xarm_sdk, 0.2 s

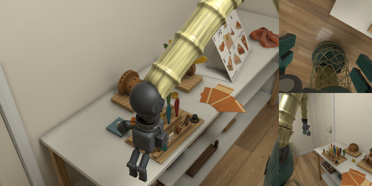R 496 206 281, 0 0 -100, 0 -100 0, 112. Base. Camera 200 707 966, 43 -68 -60, -86 -51 -4
arm.set_servo_cartesian([496.1, 206.3, 280.6, -180.0, 0.0, 0.0])
arm.set_gripper_position(849)
base.move(0.0, 0.0, 0.0)

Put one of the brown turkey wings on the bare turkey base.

arm.set_servo_cartesian([496.3, 206.2, 275.4, -180.0, 0.0, 0.0])
base.move(-0.2, 0.0, 0.0)
